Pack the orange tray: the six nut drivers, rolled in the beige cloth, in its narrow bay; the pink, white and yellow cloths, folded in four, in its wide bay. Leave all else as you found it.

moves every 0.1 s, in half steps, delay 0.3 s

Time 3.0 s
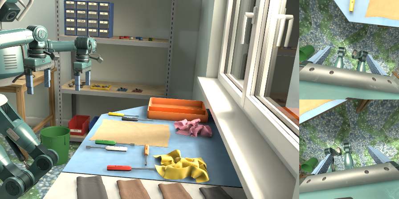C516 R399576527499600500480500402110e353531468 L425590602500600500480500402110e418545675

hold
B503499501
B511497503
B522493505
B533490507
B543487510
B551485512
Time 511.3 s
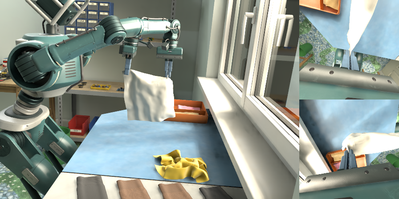C516 R527564568500600500400500508002e471513517 L481564572490599502493501400002e478521643

R497536457503500500500 L497538457
R498542454 L497540457503500500500
R496544455e499504456 L499542456
R498544454502500499500e498504458 L498544454
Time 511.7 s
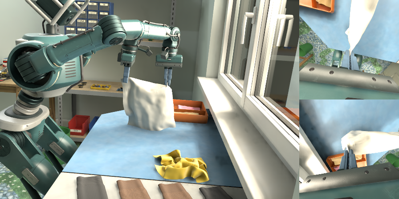C516 R527571560500600504400500507002e472512504 L481571563490599505492505400002e482522633

R498544454e497506457 L496546452
R498546454 L496546452
R499546453 L498546454502500499500
R499546453 L498546454e506536452
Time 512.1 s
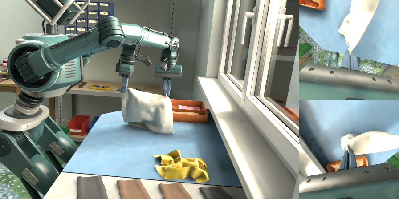C516 R526582549501600506400500507002e472514494 L480582552490599507492506401002e484526623

R496548452 L498548451e504536449
R498548451 L495548451e500526450
R498548451 L495550451
R497548450 L496550452
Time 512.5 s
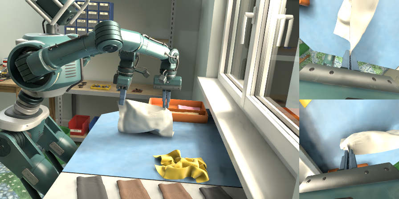C516 R525592538501600506400500507002e472517485 L479592542490599508492507401002e486532612

R496546452e498532461 L498544454
R497542457 L497540457
R498532461 L497532460
R499524466 L498524464
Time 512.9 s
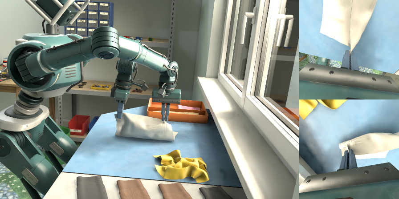C516 R524602529501600506400500507002e471521477 L478602532490599508492508401002e485539600

R499522468 L499520468
R499520468e492520473 L498520471
R498516471e493528470 L498516471
R498512474e492518476 L498512474
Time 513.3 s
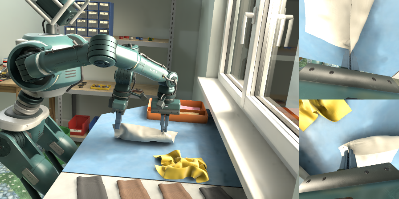C516 R524610519500600506400500507002e470526470 L478610522490599508492507401002e483544591

R499506486e493504488 L498508484
R499502496e499500498 L499502496
R500500500
hold
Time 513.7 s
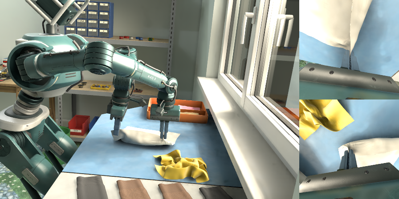C516 R523614512501600507400500507002e468531465 L477614516490599508492507401002e480546585

R501496502500502500500 L501496502498500501500
R503484510 L502484513496500501500
R506472521500504500500 L507472525491502502500
R508470527 L511470534488504504500
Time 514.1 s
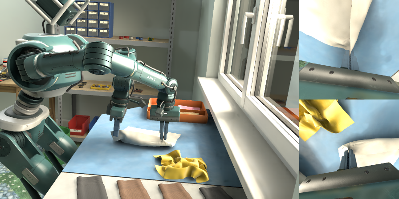C516 R523614512500600506400500507002e468531465 L477614515491599508492507401002e480547584

R510476530498504501500 L512476539488504504500
R512482536498506501500 L512484546485504504500e519492574
R514488545497508500500 L514488555480506503500
R515494549497508500500 L517492562478506504500
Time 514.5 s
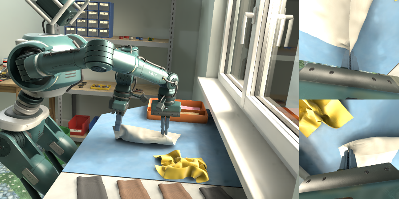C516 R524610516501600506400500509002e469529467 L479609520489599502490501400002e484545593

R514498552498508501500 L518498564478506504500
R516506551498508501500 L518508564475506504500
R516516551497508500500e519510558 L518516564475508504500
R516526551497508500500 L518526564477508503500e481532597
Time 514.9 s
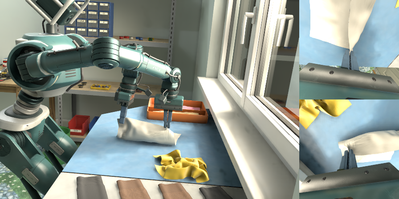C516 R527607525500600504401500514002e473528475 L482607532486598488486486402002e487545612

R516528548497508500500 L518530559478506501500e477528588
R513532540497508500500 L514530552481504502500
R510532533497506500500 L511530544484504502500
R509532528499504498500 L509530536486504501500
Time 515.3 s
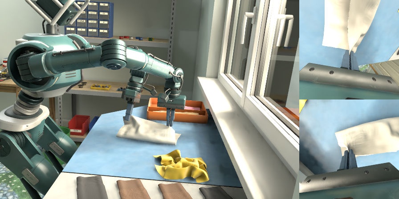C516 R531610536500600502402500520002e477531488 L486610546483594471482468407002e485551635

R508530524500504500500 L509530528490502500500
R505520514 L506518518494502499500
L502506506
L500500500500500500500
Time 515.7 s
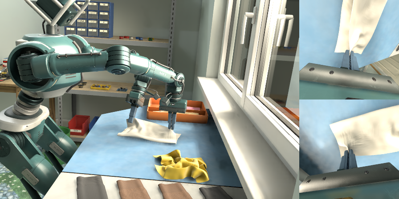C516 R533617544500600500403500525002e479537497 L488616556480589459480456413002e480558650

hold
hold
R500506500 L500504500
R499510498 L500506503498500501500
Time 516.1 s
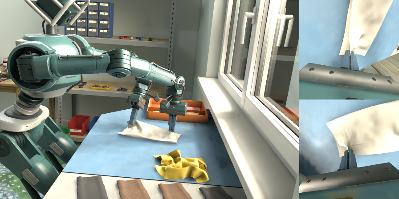C516 R534619546500600501403500526002e480539499 L489619558480588457479454414002e478560652

R499514498 L500510503
R500516500 L500510503
R500516500498502501500 L500510503
R499512498 L500508503497500500500
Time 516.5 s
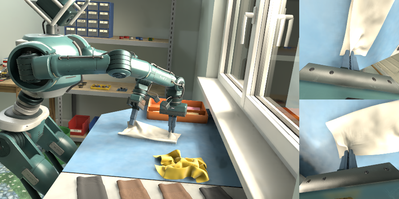C516 R534621546500600501403500526002e480540499 L489620558480588457479453414002e478560652

R500508500
R500502500
hold
hold
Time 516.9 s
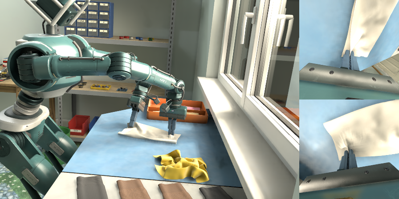C516 R534624545499600500404499527002e480542500 L489622559480588456479452415002e478562653

hold
R503502500500500500510 L501500502506500498510
R504502499500500500514 L502500503511500494518
R506500498 L502498506517500492500
R506500498500500500509 L503498510523500490509
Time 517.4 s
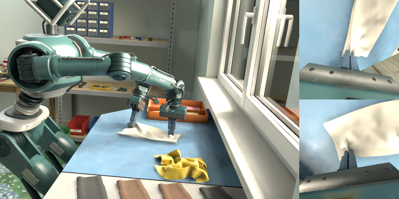C516 R534624546499600500404500527002e480542500 L489622559480588456479452415002e478562653

R507502500 L504502515524500489500
R507502500500500500506 L502502516523500490500
R506500498 L505502519520500493500
R506500498500500500507 L506502521514500495500
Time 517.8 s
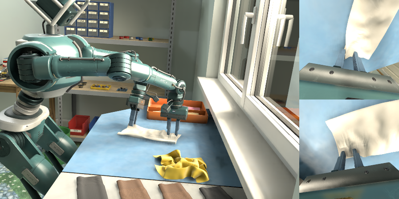C516 R535624545499600500404500527023e480543501 L489622561486594469476467409024e480558650

R508502497 L507502522508500497500
R506500498 L508500524e494492515
R504494499 L505494524e492490519
R503488500 L505484519e494486515
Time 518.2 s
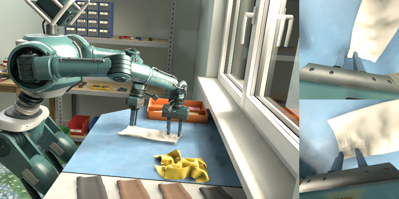C516 R537624545499600500404500527036e480544501 L490622565491598482475480405024e482555647

R500470500 L504466515505500496500
R499450498e496464491 L501448512509500496506
R498436491e495454486 L502436506512500496500
R498432484500498500500 L498436501512500496506
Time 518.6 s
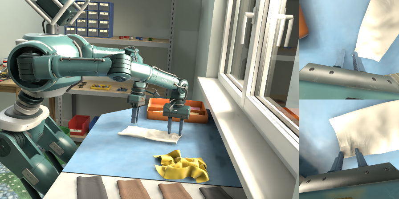C516 R537622545499600500404499526036e480544502 L492620570492598483475481405024e480552651

R498438474500486500500 L498440497514500495500
R497448467500476500500 L498448497512500496500
R499470478500482500500 L500470497508500497500
hold
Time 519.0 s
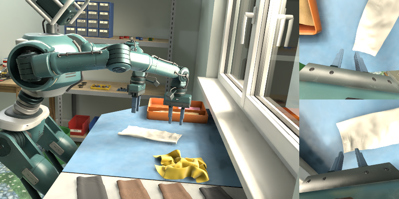C516 R537610543500600500403500526036e479535499 L492608571495599490474489404033e481544649

hold
hold
hold
L500500500
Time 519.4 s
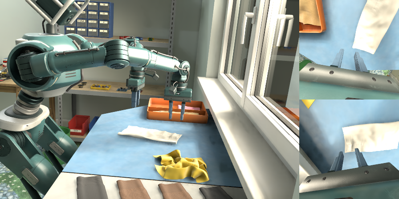C516 R537603538500600500401500514036e478531494 L492601571498600496474496404033e482539646

R498498491502492499500 L503500500500506500500
R493496478502476499500 L506500498499518498500
R489496468502466499500 L509500496499524498503
R487498467503464500500 L510502497500526500500
R487498467503464500500e489492463 L510502497500526500504
R487498470502464499500 L510502497499524498500
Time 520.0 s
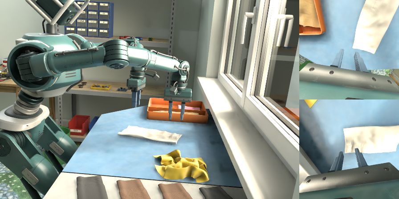C516 R536603537500600500400500510036e478530491 L493601571498600496470495405033e482539646

R488496471503464498503 L509502498499524498500
R487496473503464498500 L510502497499524498500
R487498473502464499500 L510502497500522497500
R487498477502464499500 L510502497502522499500
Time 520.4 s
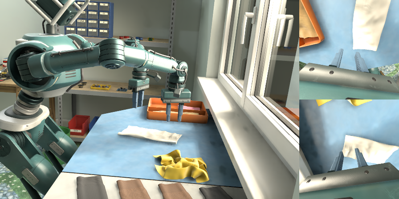C516 R534602530500600502402501482036e475529482 L495601570498600495452495412037e482540645

R487500480503464498500 L509502496500522500503
R487500480503464498500e487498473 L509502496499522498500e504496495
R487500480503464498500e489496476 L509502496499522498503
R487498483503464498500 L509500496499520498500
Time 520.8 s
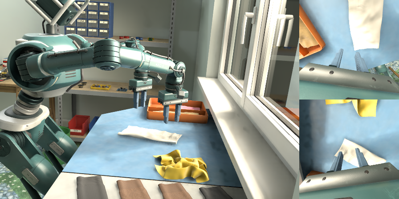C516 R530601523501600505412503452039e473529474 L497601569498600496435496424037e483541644

R486500485503466498503 L509502496500520500500
R486500488503466498500 L509504496500520500500
R488500491502464496500 L508504497499520498500
R488500494502464496500 L509502496500518497500
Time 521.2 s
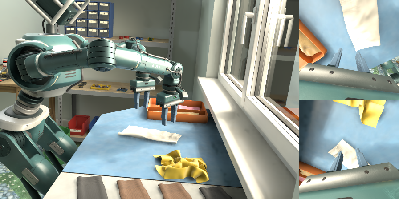C516 R528601520501600508426506433039e470529468 L499602568498600495425495434042e483541643

R488500497502464496500 L509502496500518497503
R486502498504466495500 L509502496499518498500
R486502501504466495503 L508502497500516500500
R486502501502464493500e490498487 L506502495500516500500
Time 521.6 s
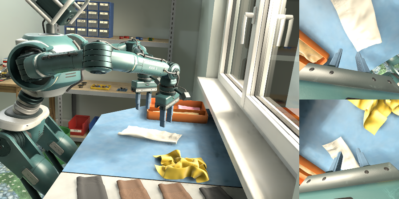C516 R524601517501599510451510414042e467531464 L501602567498600495415496448042e484542642

R484504502502464493505 L506502495499516498500
R484502502502466493500 L508502497499516498500
R485502504502466493500 L509502496502514499500
R485504504502464493500 L508504497502514499503
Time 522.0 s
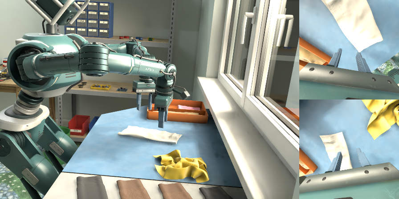C516 R522601517502599513473513405045e465532460 L503603566498600495409496458045e484543640

R484504502504464492503 L506504495500514500500
R484504502504466492500 L506502495499514498500
R486504501501466492500 L506502495499514498500
R485504504501464492500e492500489 L508504497500516500500
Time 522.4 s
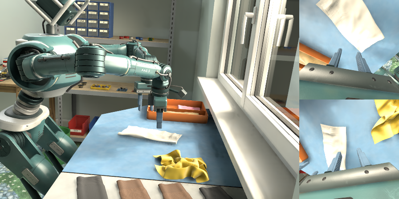C516 R518602518503599516504516401047e463533457 L505604565499600496405497470045e484543639

R485506504503466490503e490500487 L509504496500516500500
R484506502503466490500 L508502494499514498500
R486506501503466490500 L508502494499514498504
R487504502501466492500 L508504494500516500500
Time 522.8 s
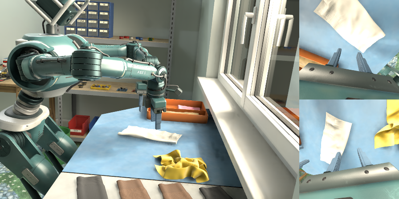C516 R515603518505598519531517407050e461534454 L506604564498600495402498482048e485544638

R488506504500466490503 L508506494502516499500
R489508506500466490500 L510506493500516497500
R492510509501466492500 L511508492499518498503
R494512515502464489500 L512512489500520500500
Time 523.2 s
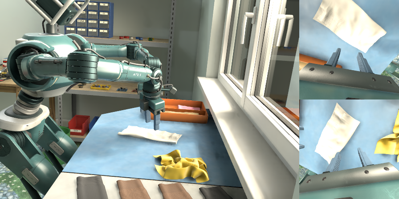C516 R511604519506597523556515419053e459536451 L508605563498600495400498493052e485545636

R493514518502466489500e502502503 L512516486500520500500
R492514519500466490500 L513516485499518498500e504504482
R494514522500466490503 L513518485499518498504
R495518524500466490500 L514520482500520497500
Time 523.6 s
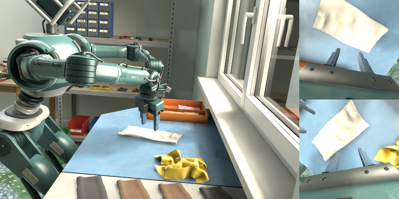C516 R509606521508596525577510437056e458538450 L510607561498600495400499507055e486546633

R497520522500470490500 L511524482502518499500
R496520521501476492500 L508524484500514500500
R496520518501484494500 L505522486499508498500
R500522513 L503520490
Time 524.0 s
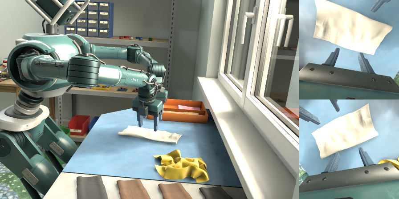C516 R508610526508596527591504459059e460539451 L513611557499600495402500522059e487548629

R502524509 L501518492500500500500
R503522508 L500518493
R504518505 L499514496
hold
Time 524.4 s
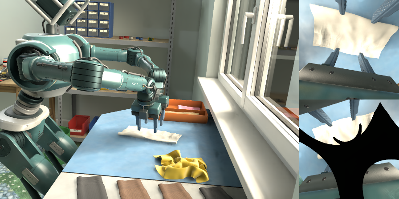C516 R507614530509595529596500471059e462542453 L514615554499600495404500529059e487551625

hold
L500500500
hold
R501504502502500499500 L500504497498500501500
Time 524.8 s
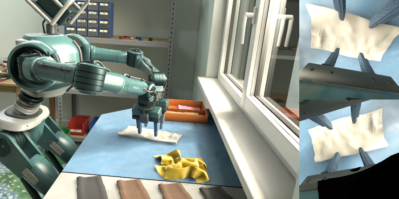C516 R508618531509595529596500471059e463544455 L514619553499600495404500529059e487552624

R501510504506500498500 L499510496
R502516506509500498500 L498514494496500501500
R502516506506500498500 L498514494
R502514506504500499500 L500512497
R499512506 L500510497
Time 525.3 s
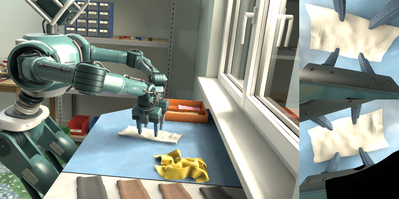C516 R508619531509595531596500471059e463545454 L514620553498600495404500529059e487553624

R500510503502500499500 L500510500
R501510502 L500508500
R500508500 L500506500
hold
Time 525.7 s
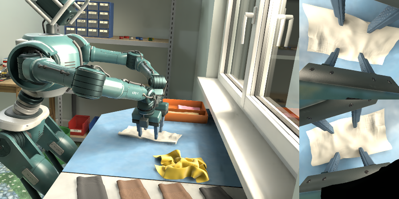C516 R508622533510593534596501471059e463548454 L514623552498600493404500529059e487555624

hold
R500504500498500501494 L500502500498500501494
hold
L501502502500500500500
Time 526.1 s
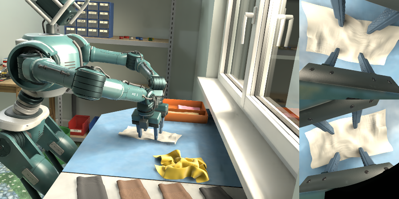C516 R508623533511593535596500471059e463548454 L514624552498600493404500529059e487556623

hold
R502504499500500500494 L500502500500500500494
hold
hold
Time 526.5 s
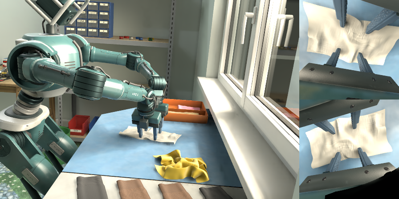C516 R508623533510593534596500471053e463548454 L514624552498600492404500529053e487556624

hold
R499504498499500498494 L500502500500500500494
hold
R502504499
hold
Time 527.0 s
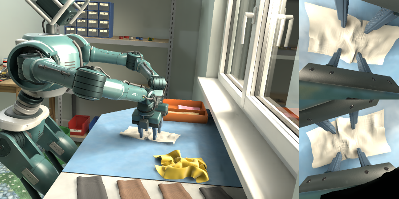C516 R508623533510593535596501471047e463548454 L514624552498600492404500529047e487556624

hold
R500504497500500500493 L503502500500500500494
hold
L500502500
hold
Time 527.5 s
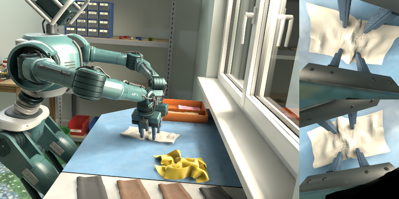C516 R508623533511593534596500471041e463548454 L514624552498600492404500529041e487556624

hold
R500504500498500501495 L500502500500500500494
hold
R502502499
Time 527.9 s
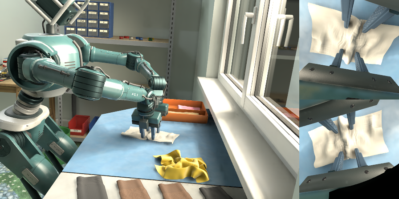C516 R508623533511593535596500471035e463548454 L514624552498600492404500529035e487556624

hold
hold
R500502500500500500494 L500502500500500500495
hold
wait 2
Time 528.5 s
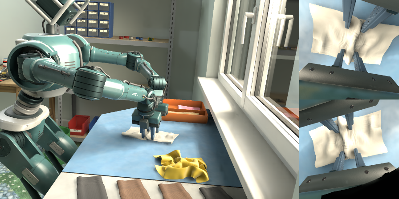C516 R508623533510593534596500471030e463548454 L514624552498600492404500529029e487556624

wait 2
R502502499500500500494 L503502500500500500493
hold
L500502500
hold
R500502500500500500494 L500502500500500500494
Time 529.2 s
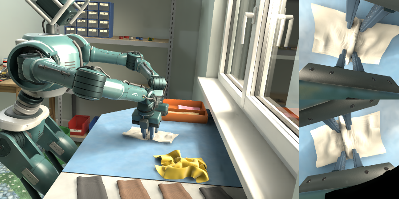C516 R509623533510593534596500471018e463548454 L514624552498600492404500529018e487556624

hold
hold
hold
R499502498500500500495 L500500500500500500496
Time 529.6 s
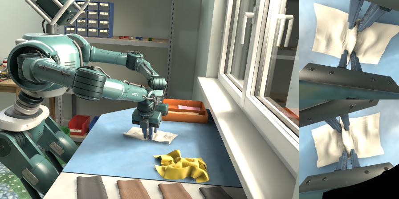C516 R509623533510593535596500471013e463548454 L514624552498600492404500529012e487556624

hold
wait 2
L500502500500500500495
hold
hold
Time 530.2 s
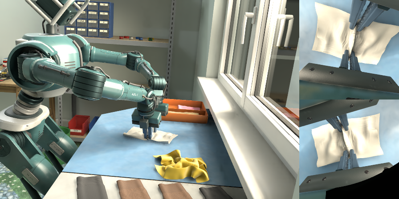C516 R508623533511593535596500471008e463548454 L514623552498600493404500529006e487556624

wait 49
R500498500 L500496500
R500492500 L500490500
R500484500 L500484500e501484502
R500480500 L500480500
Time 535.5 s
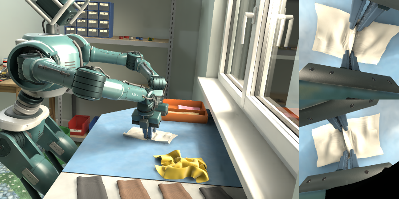C516 R508623533511593535596500471008e463548454 L514624552498600493404500529003e487556624

R500474500e499482498 L500474500e501490502
R498470501500500500495 L500470500e501482502
R498464501 L500464500e502478499
R500464500 L500464500
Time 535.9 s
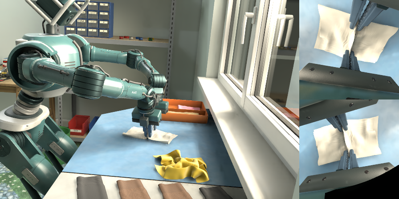C516 R508620533510593534596500471006e463547454 L514620552498600493404500529003e487553624

R501476502 L500478500
hold
R500500500
hold
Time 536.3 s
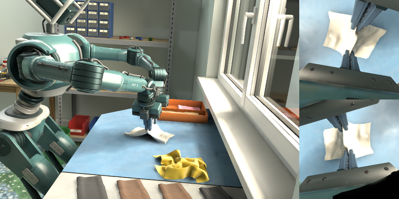C516 R508614533511593534596500471003e462542453 L514614552498600492404500529003e487549625

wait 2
R500468500 L499468498
R500434500 L499434498
R497424500 L498424501
R498432501 L500432503
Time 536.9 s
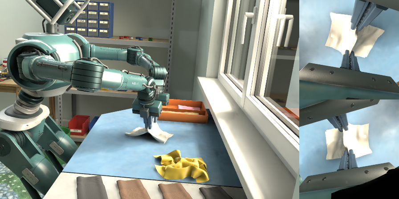C516 R508612533510593534596500471003e462542453 L514612552498600493404500529003e487549625

R506438511499498498500 L504438512499500498500
R511442522499496496500 L509442521499498496500e493464520
R514446532498494494500e513468527 L510446533498494494500
R517448539498494491500 L513450540498492494500
